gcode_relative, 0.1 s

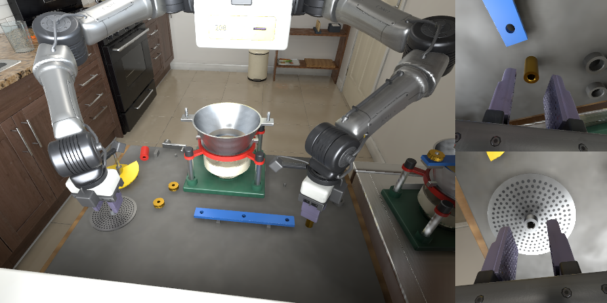R 595 -273 56, -17 0 -99, 0 100 0, 36. L 568 210 71, 0 0 -100, -86 50 0, 34. Base. Camera 1001 64 549, -79 -9 -61, -12 99 0

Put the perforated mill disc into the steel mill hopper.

T1 G91 G1 X-0.9 Y0.0 Z-7.5
